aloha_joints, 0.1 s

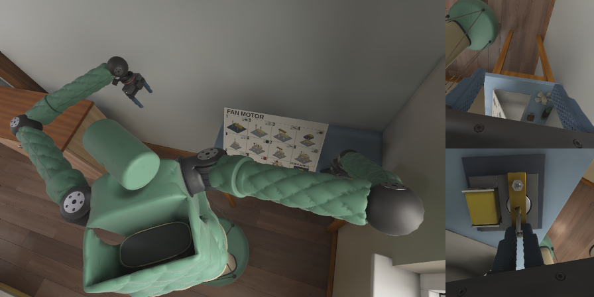R joints 56 138 -112 120 93 -39 -121, 26 -797 93, 0 0 -100, -99 -11 0, 10. L joints 92 36 -80 117 104 -90 -43, 622 8 383, -12 -17 -98, 82 -58 0, 90. Torso joints 905. Base. Camera -312 -313 1296, 49 1 -87, -24 -96 -15
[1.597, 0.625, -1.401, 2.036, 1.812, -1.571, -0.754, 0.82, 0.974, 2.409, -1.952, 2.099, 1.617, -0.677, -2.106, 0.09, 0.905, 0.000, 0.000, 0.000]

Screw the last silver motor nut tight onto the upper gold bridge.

[1.598, 0.624, -1.401, 2.035, 1.812, -1.572, -0.754, 0.82, 0.959, 2.403, -1.952, 2.097, 1.627, -0.663, -1.718, 0.06, 0.904, 0.000, 0.000, 0.000]
